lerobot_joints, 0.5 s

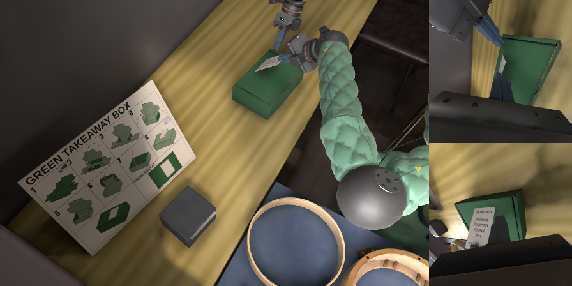R joints 92 34 -84 108 -86 71 -91, 743 37 126, 11 41 -91, -24 -88 -42, 0. L joints 116 52 -111 132 58 -57 -14, 701 123 158, 66 -27 -70, -68 18 -71, 0. Torso joints 467. Camera 575 997 976, 21 -49 -84, -92 -39 0
{"right_j1.pos": 92.0, "right_j2.pos": 34.1, "right_j3.pos": -84.2, "right_j4.pos": 107.9, "right_j5.pos": -86.3, "right_j6.pos": 71.0, "right_j7.pos": -90.9, "right_grip.pos": 0, "left_j1.pos": 115.8, "left_j2.pos": 52.0, "left_j3.pos": -110.8, "left_j4.pos": 132.1, "left_j5.pos": 58.3, "left_j6.pos": -57.4, "left_j7.pos": -14.3, "left_grip.pos": 0, "t1.pos": 467.3}

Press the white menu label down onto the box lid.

{"right_j1.pos": 91.3, "right_j2.pos": 27.3, "right_j3.pos": -85.4, "right_j4.pos": 102.3, "right_j5.pos": -88.4, "right_j6.pos": 69.7, "right_j7.pos": -89.7, "right_grip.pos": 0, "left_j1.pos": 112.7, "left_j2.pos": 53.5, "left_j3.pos": -112.6, "left_j4.pos": 135.6, "left_j5.pos": 51.6, "left_j6.pos": -57.8, "left_j7.pos": -10.6, "left_grip.pos": 0, "t1.pos": 469.1}
